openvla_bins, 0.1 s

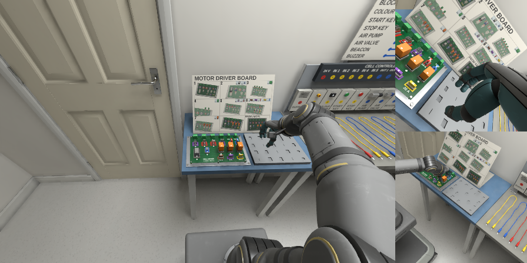R 259 33 563, -1 73 68, -4 -68 73, 36, tips 12 15 104, 20 64 105, 5 64 105. Base. Camera 549, 0 -74 -67

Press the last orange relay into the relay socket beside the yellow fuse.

128 128 128 128 128 128 116 128 128 128 128 128 128 128 128 128 128 128 128
